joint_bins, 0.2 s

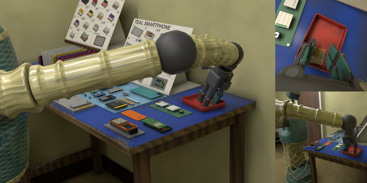R joints 103 21 64 71 139 62 -72, 886 30 32, -13 49 -87, 97 25 0, 40. Torso joints 511. Base. Camera 60 -1441 645, 32 89 -32, 93 -36 -6

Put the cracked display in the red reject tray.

128 128 128 128 128 128 128 112 128 128 128 128
